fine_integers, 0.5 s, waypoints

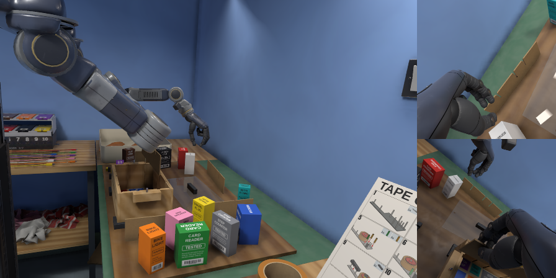R 350 127 213, 7 1 -100, 100 1 7, 0, tips 15 41 124, 25 53 125, 6 54 125, -10 41 56, -22 42 52. L 610 240 166, 0 0 -100, -88 48 0, 15, tips 15 -32 124, 24 -62 126, 7 -62 125, -10 -40 66, -21 -39 60. Base. Camera 172 -905 462, 38 90 -22, 92 -38 8
35005,12680,21302,21818,21975,806,0,1521,4075,12396,2499,5256,12512,551,5374,12489,-1021,4144,5644,-2174,4153,5159,60976,24004,16634,-16035,27004,12,1511,1509,-3195,12428,2360,-6201,12551,676,-6212,12519,-997,-4020,6586,-2148,-3940,5963,0,0,0

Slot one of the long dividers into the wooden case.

29250,10364,19418,21914,21781,750,0,1815,6246,11425,2114,4204,12048,522,4379,11927,-1021,4344,5544,-2174,4153,5059,60998,24015,16580,-16037,27001,27,1546,1518,-3173,12432,2373,-6237,12543,680,-6230,12527,-999,-4023,6593,-2104,-3960,5985,5,0,0
